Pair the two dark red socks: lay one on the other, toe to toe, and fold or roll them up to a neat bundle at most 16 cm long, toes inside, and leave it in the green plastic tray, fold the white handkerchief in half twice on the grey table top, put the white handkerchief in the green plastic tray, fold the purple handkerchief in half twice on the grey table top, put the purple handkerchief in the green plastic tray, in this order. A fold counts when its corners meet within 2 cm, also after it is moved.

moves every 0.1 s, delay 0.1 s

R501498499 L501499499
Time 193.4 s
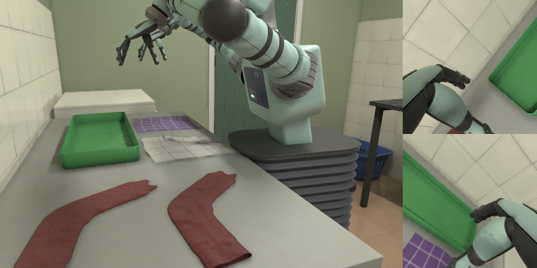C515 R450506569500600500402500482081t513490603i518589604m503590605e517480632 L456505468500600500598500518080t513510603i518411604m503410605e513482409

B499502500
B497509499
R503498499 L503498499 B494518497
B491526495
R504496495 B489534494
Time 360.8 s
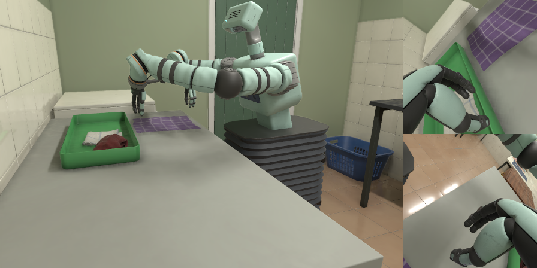C515 R488552559500600500543500410040t512514605i518566606m504566606e464519650 L444552516500600500544500410039t513486604i518435605m503434605e521521475

L482506518501489501500t500495500i500505500m500504500e488501514
L476509524502486501500t500496500i500505500m500504500e485501519
L473511528501484502500t500496500i500505500m500504500
L471512529501482502500t500496500i500505500m500504500
L469511530501481502500t500496500i500505500m500504500
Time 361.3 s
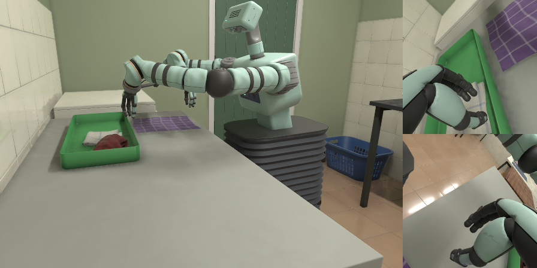C515 R488552559500600500543500410040t512514605i518566606m504566606e464519650 L432557528499600502565502424026t513480604i518443605m503440605e515521483

L470511530501482503500t500496500i500505500m500504500
L473512528501483503500t500496500i500505500m500504500
L476513524501485503500t500496500i500506500m500504500
L483514517501489502500t500496500i500506500m500504500
L490514511501493502500t500496500i500506500m500504500
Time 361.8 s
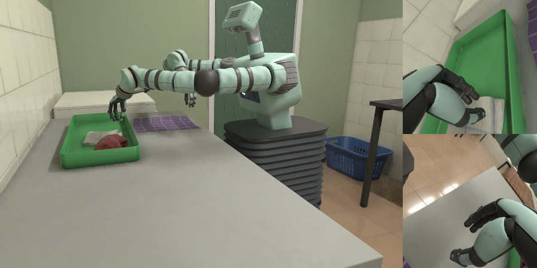C515 R488552559500600500543500410040t512514605i518566606m504566606e464519650 L416565542495600503584506447013t513474604i518450606m503446605e506523499

L496516506500496501500t500496500i500506500m500504500
L499516502500498501500t500496500i500505499m500504500
L500516501500499501500t500496500i500504499m500504500
L502517500t500495500m500504500
L502515500t500495500m500505500
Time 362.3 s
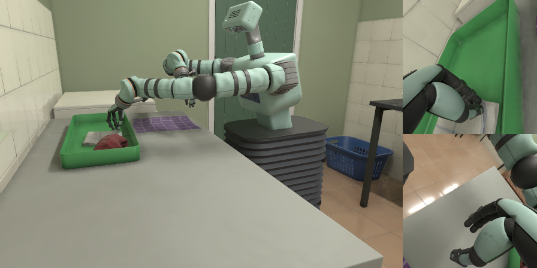C515 R488552559500600500543500410040t512514605i518566606m504566606e464519650 L413575545494600503587507452001t513469605i518458605m503452605e504528505

L502513500t500495500i500504499m500505500
L502507500t500494500m500505500
L503501500t500494500m500505500
L502495500t500494499i500503499
R500499500 L501488499t502486495i498510496m501504498
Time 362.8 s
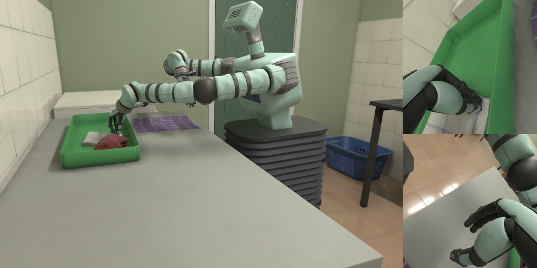C515 R488552560500600500543500410040t512514605i518566606m504566606e464519650 L414579545494600503587507452000t512464606i518458606m503459606e504531506

L501478499t503473488i497518491m501509495
L503471500t504469485i497521489m501510494e499484499
L507470498500502500500t503482492i499511494m500502497
L510472493500504500500t502509500i500491500m499487500
L517476485499509499500t502524501i500476501m500478500
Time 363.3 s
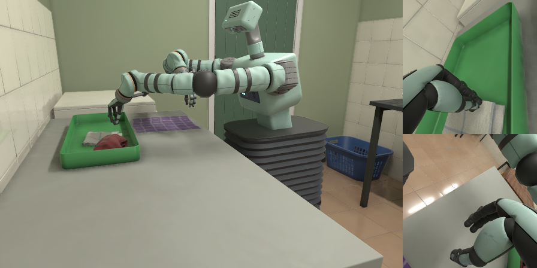C515 R488552560500600500543500410040t512514605i518566606m504566606e464519650 L414567544494600503586507450000t511460604i518459605m503458605e505524503

L525480478499514498500t502525501i501478501m500477502
L531484473499517498500t501520500i500484500m500485500
L534485470499519498500t500510499
L535486468499520498500
L535486469498519498500
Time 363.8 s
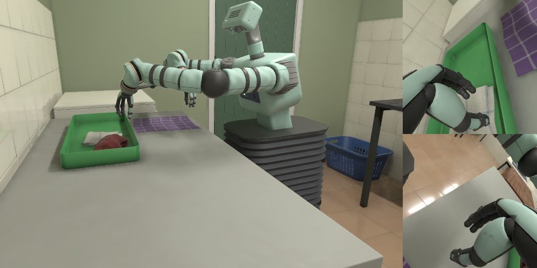C515 R488552559500600500543500410040t512514605i518566606m504566606e464519650 L429557530497600502568504427038t513486605i518435605m503434605e512522487

L532487472498518498500e515496481
L528489475499516498500
L522491482499512498500
L515494488499508498500
L508496494500505499500
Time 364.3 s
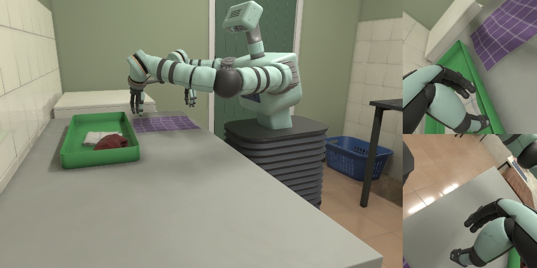C515 R488552559500600500543500410040t512514605i518566606m504566606e464519650 L443552517499600500546500411040t513487604i518435605m503434605e521521476

hold
hold
hold
B499496498
B497485490
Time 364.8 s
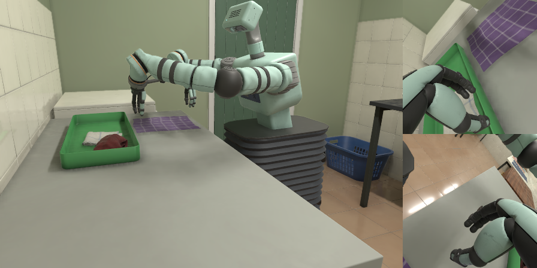C515 R488552559500600500543500410040t512514605i518566606m504566606e464519650 L444552516500600500543500410040t513487604i518435605m503434605e521521475

B495471480
B492458472
B490449467
B489447465
B489450467
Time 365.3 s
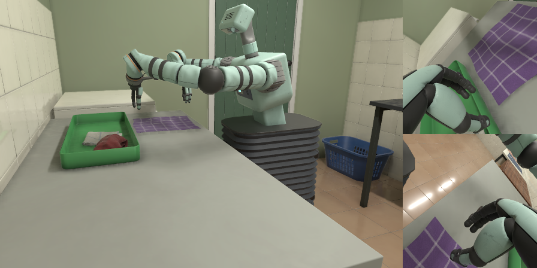C515 R483552590500600500534500406040t512514605i518566606m504566606e467519678 L435552551500600500534500406040t513487604i518435605m503434605e510520499

B491458472
B494470480
B497485490
hold
hold
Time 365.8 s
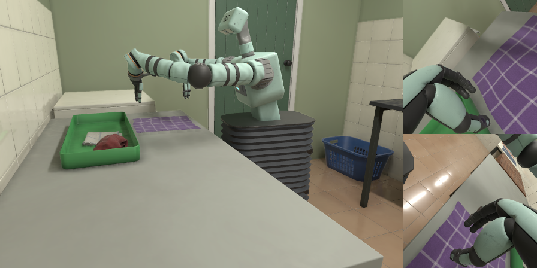C515 R481552615500600499527499404040t512514605i518566606m504566606e473519707 L431551580500600500527500404040t513487604i518435605m503434605e500521525

hold
hold
L502497504499500500500
hold
hold
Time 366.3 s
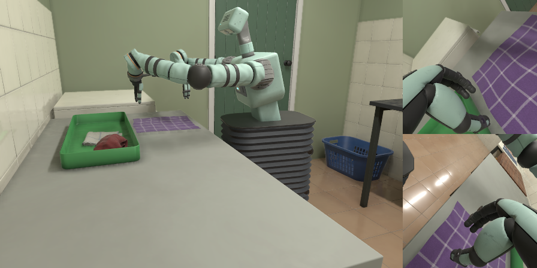C515 R481552614500600500527500404040t512514605i518566606m504566606e473519708 L431551579500600500527500404040t513487604i518435605m503434605e500520525

L501499499
hold
hold
R502503499 L501503503
R502510495 L499509505
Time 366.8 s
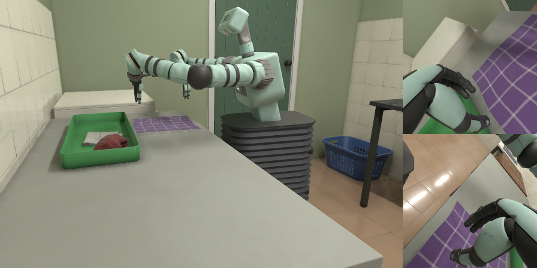C515 R481552614500600500527500404040t512514605i518566606m504566606e473519708 L431552579500600500527500404040t513487604i518435605m503434605e500520525

R502519490 L497519509
R502527486 L496527513
R502531485499499500500 L495531514
R503532486499499500500 L495533514501499501500
R503528489 L497529511
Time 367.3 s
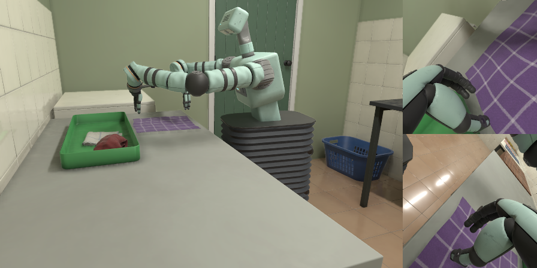C515 R482566607500600499528499404040t512514605i518566606m504566606e472527702 L428566584500600500527500404040t513487604i518435605m503434605e498527529

R502522493 L499522507
R502517496 L500517504
R501517498 L501516503
R501516499 L501515501
R501513500 L501514501
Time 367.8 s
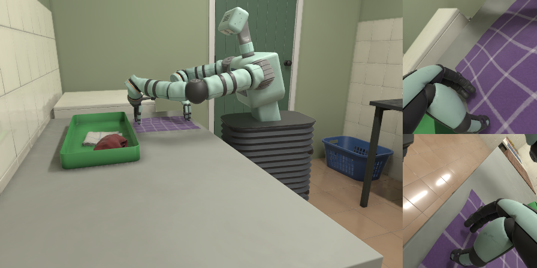C515 R482578604500600499528499404040t512514605i518566606m504566606e472536699 L427578587500600501528501404040t513487604i518435605m503434605e497535532

R501508500 L501508501
hold
L501503499i500499500
Rt502500500
Rt502502500i500498500m500499500 Lt501498500i500501500m501501500
Rt501505500i500494500m500495500 Lt501495500i500505500m500505500
hold
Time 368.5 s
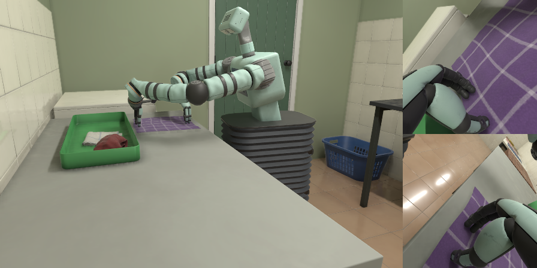C515 R483580604500600499528499404040t512513604i518565606m503566605e473539699 L427580588499600501528501404040t512487604i518435605m503434605e497537533

Ri500494500m500495500 Li500505500m500504500
Rt501505500i500494500m500495500 Li500505500m500504500
Ri500494500m500495500 Lt500496500i500505500m500504500
Rt501504500i500494500m500495500 Li500505500m500504500
Rt501505500i500494500m500495500 Lt500496500i500505500m500504500
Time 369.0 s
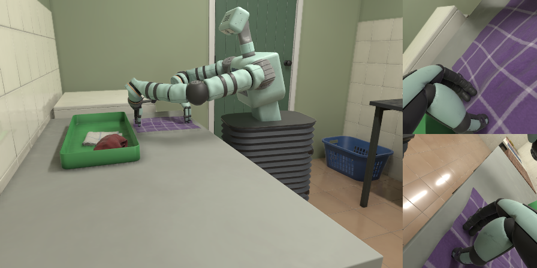C515 R483580604500600499528499404029t512517604i517558606m503558605e473539698 L427580588499600501528501404031t513484604i518441605m503441605e497537533

Ri500494500m500495500 Lt500496500i500505500m500504500
Rt500505500i500494500m500495500 Lt500496500i500505500m500504500
Rt500505500i500494500m500494500 Lt500496500i500505500m500504500
Rt500505500i500494500m500494500 Lt500496500i500505500m500504500
Rt501505500i500493500m500494500 Lt500495500i500505500m500504500
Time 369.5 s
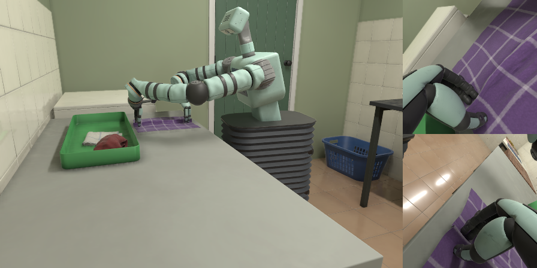C515 R483580604500600499528499404016t512522605i517550606m503550606e473539698 L427580588499600501528501404021t512481604i518448605m503447605e497537533

Rt501505500i500493500m500494500 Li500505500m500504500
Rt501506500i500493499m500494500 Lt500495500i500505500m500504500
Rt500506500i500494498m500494500 Lt500495500i500505500m500504500
Rt500506500m500495500 Lt500495500i500505499m500505500
Rt501506499m500498499 Lt500495500i500505499m500505500
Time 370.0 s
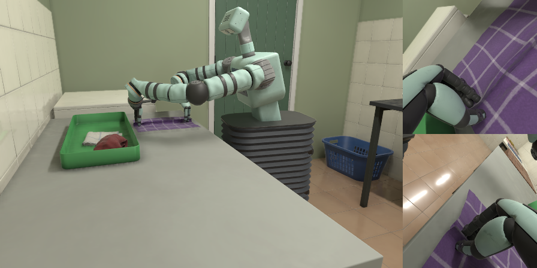C515 R483580604500600499528499404001t512527605i517541605m503541606e473539699 L427580588499600501528501404009t513476604i518456606m503453605e497537533

R500504501t501513496i499492497m500496498 Lt500495500i500504499m500505500
Rt502520493i499489495m501494497 Lt500495500i500504499m500505500
Rt502520493i498488495 Lt500499500m500505500
Rm501493497 Lt501492498i499504498m500502499
Lt501485496i498509497m501504498
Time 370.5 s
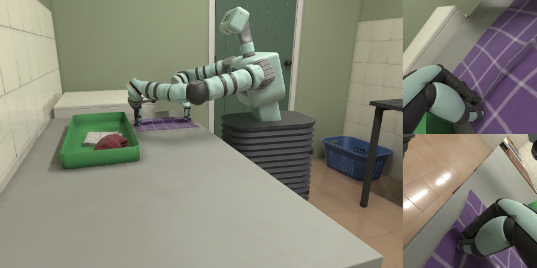C515 R483580604500600499528499404000t512528605i516539604m504540606e473539699 L427580588499600501528501404002t512474605i519459605m503459606e497537533

Lt502479493i498512495m501506497
hold
R500499500 L500499500
R501492500 L501492499
R503483498m500493496 L503483497
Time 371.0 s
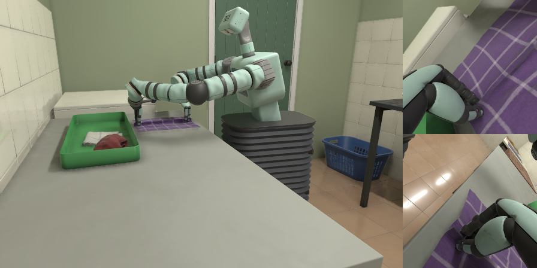C515 R482580604500600499528499404000t513528605i519538604m504540606e473538698 L427580588499600501528501404000t512472605i516460605m504460606e497537533

R506476497 L506475495500500500500
R508477496500499500500 L508475495e501485494
R508481496501499500500 L508480495499499500500
R505488498 L505488496
R502495499
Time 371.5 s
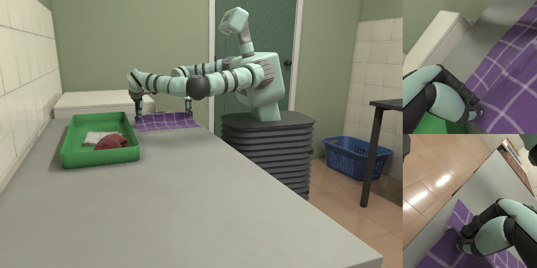C515 R485570602500600500529500404000t513528605i519538604m505540606e471531696 L429570585499600500529500404000t512472605i516460605m504460606e498530529

hold
hold
hold
R505493498 L505492497
R509485495500499500500 L508484493500499500500
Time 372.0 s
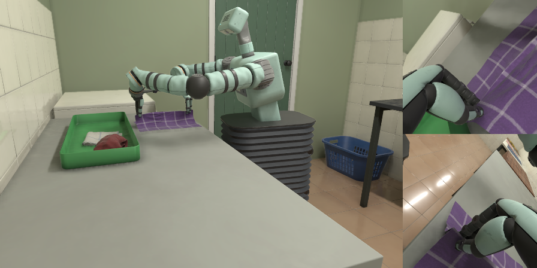C515 R485569602500600500529500404000t513528605i519538604m505540606e471530696 L430569585500600500529500404000t512472605i516460605m504460606e499530528

R514475491 L513474488
R517467487500498500500 L518467484500499500500
R520462484 L521461480500498500500
R522460481500498500500 L522459477
R521464478 L521463474500499499500
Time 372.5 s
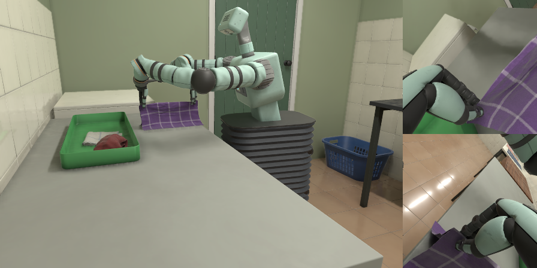C515 R492555596500600500531500405000t513528605i519538604m505540606e469520688 L437555578499600500531500405000t512472605i516460605m504460606e505522519

R519470475 L519469473
R517476474499500499500 L516476473
R513484479 L513484478
R503501502498500500500 L503500501
R494516525497500500500 L493514524
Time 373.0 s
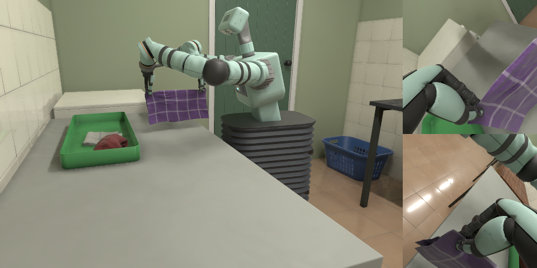C515 R501540583500600500532500405000t513528605i519538604m505540606e470508673 L446541564500600500532500405000t512472605i516460605m504460606e514515509

R488522537497500499500 L488521536
R488522537498500499500 L488522538
R490522535498500499500 L489522535
R491523534497500499500 L490521533e482511522
R490523534496500498500 L490522534e482511524
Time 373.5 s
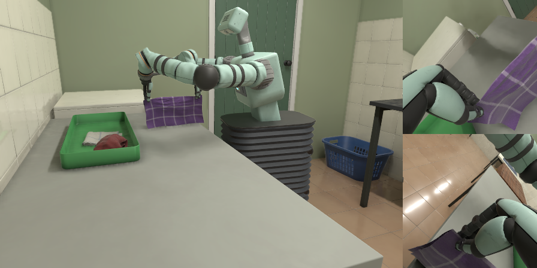C515 R496552599501600495533495406000t513528605i519538604m505540606e469519692 L441552580500600500532499405000t512472605i516460605m504460606e505521518

R490522535496500498500 L489521535e482513526
R489523535496500498500 L489522535e483514527
R489523535496500498500 L489522535e485514529
R490523534496500498500 L489521534e486514531
R490522534495500499500 L490521534e487513533
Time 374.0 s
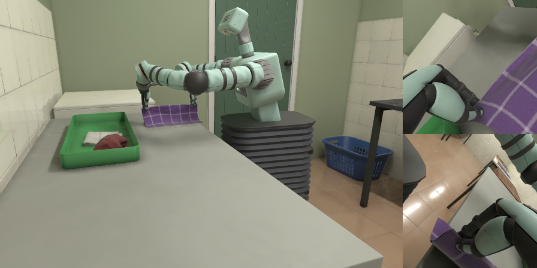C515 R489565617505599486532486406000t513528605i519538604m505540606e478533716 L434565599501600500532499405000t512472605i516460605m504460606e496527532

R490520533495500499500 L490520532
R490518531496500498500 L490516530
R491516528496500498500 L491514529
R492513526496500499500 L492512526
R493510523497500499500 L494509521
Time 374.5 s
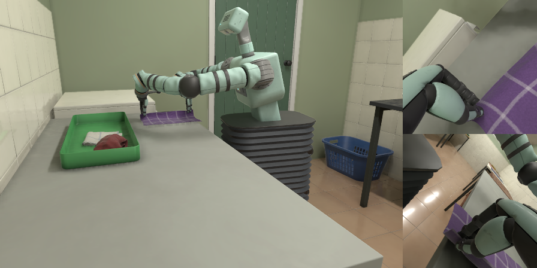C515 R484575635508597477532476408000t513528605i519538604m505540606e492540734 L428576617501600500532499405000t512472605i516460605m504460606e490532549

R495507517498500499500 L495506516
R498503509 L498502508
L500499502
hold
hold
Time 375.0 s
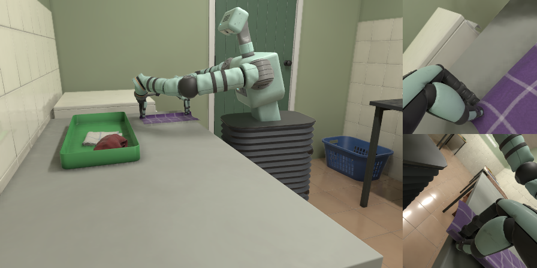C515 R481579642509596473531472409000t513528605i519538604m505540606e499541740 L426579625500600500532500405000t512472605i516460605m504460606e489534558

R501499499t502520493i497490495 Lm500505497
Rt501514495i498496497m498498497 Lt502487496i501505498m500500498
Rt501504498i500507501m499508500 Lt501497498i502494500m500490500
Rt501496499i500515501m499512500 Lt501505500i502487501m500488500
Rt501494500i500516501m500512500 Lt501507500i501485500m500488499
Rt500493500i499512500m500510499 Lt500507501m500491500
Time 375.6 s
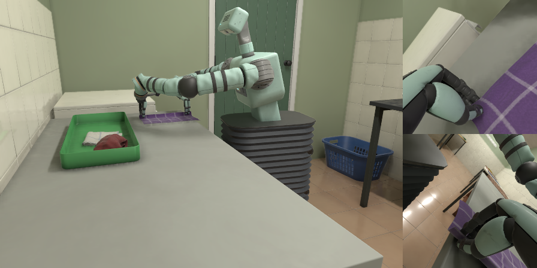C515 R481579642509596474531472409004t513530604i518545605m504547606e499541740 L425579625500600500532500405004t513470604i517455605m504452605e489534558

Rt500496500i499505500m500505499 Li500495500m500495500
Rt500499500i500501500m500502500 Lt500501500
R501497499501500500500t500497500i500502500m500503500 L502497499500499500500t500502500i500498500m500498500
R501490499504502501500t500495500i500505500m500505500 L502490499500497500500t500505500i500495500m500495500
R501481498508505503500 L502481499500495500500
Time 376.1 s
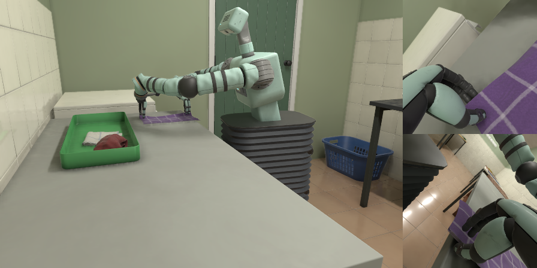C515 R481579642509596474531473409021t513523604i518556605m504556605e498540740 L425579625500600500533500406021t513477604i518444605m504444605e489534558

R501470497513509504500i500503500 L503470498501492500500
R499464495516514503500t500497500i500502500m500503500 L504464496501488501500t500502500
R494471492512521502500t500492500i500507500m500508500 L509471493501484501500t500507500i500494500m500494500e501478481
R488482489506526501500t500487500i500513500m500513500 L513482490501481500500t500512500i500488500m500488500
R483490487502530500500t500487500i500513500m500513500 L516489487501479500500t500514500i500486500m500486500
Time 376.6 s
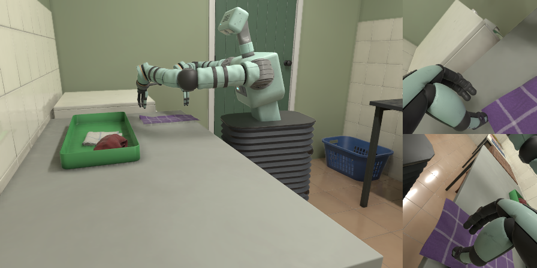C515 R479565641500600495510495401034t513516604i518563605m504563605e492525737 L427565623499600500550501414032t513483604i518438605m503438605e489524550

R481494486500533500500 L517494485502478501500
R481495485499534500500 L518495484502477501500
R481495484498535501500 L519495484501476501500
R481495484497534502500 L519495484502477502500
R480496484495532504500 L520496484503478505500
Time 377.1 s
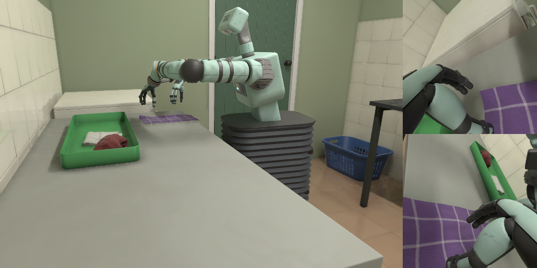C515 R468562633498600496451496413060t512504604i518575605m504576605e485521729 L436562615496600502582504442060t513497605i518424605m503424605e494515537

R479501485490526511500 L521501482506482513500
R480506485484518518500 L523505482509487522500
R483508486480511524500 L523508484511492528500
R485509489480506526500 L520509486511496531500
R487510491482503525500 L518509487510497529500
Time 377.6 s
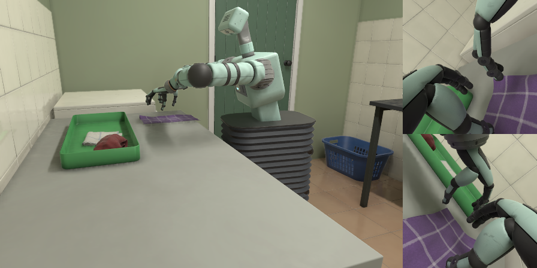C515 R456563625470593478425463445060t513503604i518575605m504576605e481534722 L446563606464593511588538471060t513497605i518424605m503424605e502522523

R489510492485502522500 L516508489508498525500
R493508494489502517500 L512507492505498519500e517532492
R496506496493501512500 L508505495504499513500
R498503498496501506500 L504503497
L501501499500499502500
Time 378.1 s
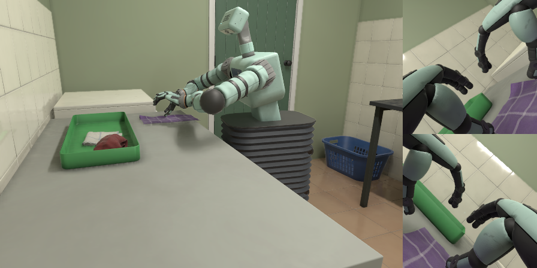C515 R449566620440568459444427461060t513503604i518575605m504576605e489555722 L452566601430568521565573481060t513497605i518424605m503424605e512543515

hold
L500499500500500500500
L501499500
hold
L501498500
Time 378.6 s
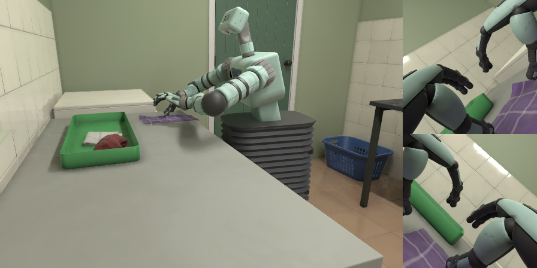C515 R449567620439567458444426463060t513503604i518575605m504576605e490556722 L452567601428567521564574482060t513497605i518424605m503424605e513544515

B494496502
B485490507
B475482512
B466476516
B458471519
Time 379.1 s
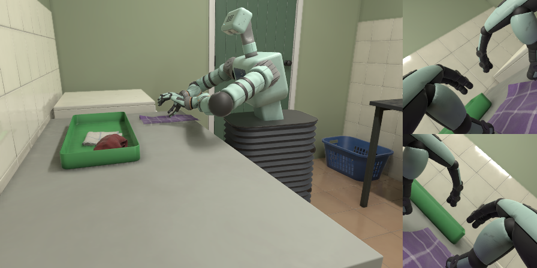C515 R456567622440567457445426461060t513503604i518575605m504576605e493556725 L460567604428567519565574484060t513497605i518424605m503424605e520544519

B452467522
B449464524
B449464524
B451465523
B454468521
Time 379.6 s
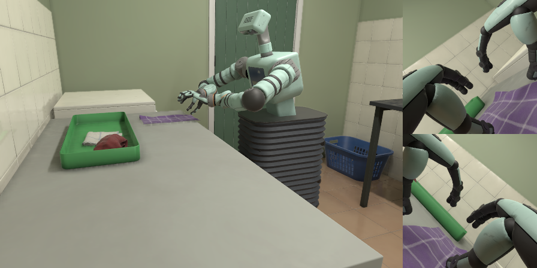C515 R481567636443567452449426457060t513503604i518575605m504576605e508556740 L486567617427567512566574489060t513497605i518424605m503424605e552544537

B460472519
B467477515
B476484511
B487491506
hold
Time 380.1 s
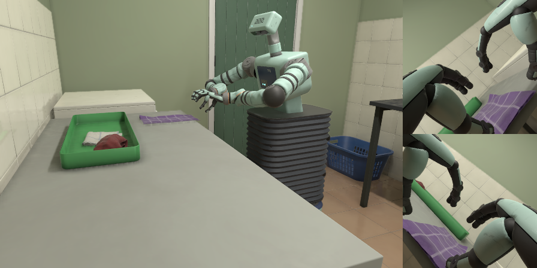C515 R496567646446567448452426454060t513503604i518575605m504576605e518556752 L502567628426567508566574493060t513497605i518424605m503424605e575544552

hold
hold
hold
hold
hold
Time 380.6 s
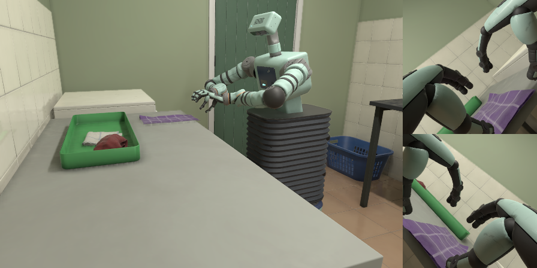C515 R496567645447567449451426454060t513503604i518575605m504576605e518556753 L502567627426567508566574493060t513497605i518424605m503424605e576544553

hold
hold
R501499500
hold
R501501500499500501500t500496500i500504500m500503500 L501502500500500501500t500505500i500495500m500495500
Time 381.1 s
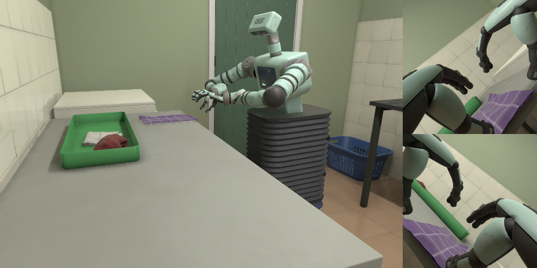C515 R496567645447567449451426454060t513503604i518575605m504576605e518556753 L502567628426567508566574493060t513497605i518424605m503424605e576544553

R499508500497500503500t500492500i500508500m500508500 L500509500500500504500t500508500i500492500m500492500
R498516500496500505500 L499516499501500507500
R498523500494500506500 L498523499501500509500
R498527500493500507500e515521500 L498527499501500510500e505522508
R498528500493500508500e514520498 L498527499501500510500e504521509
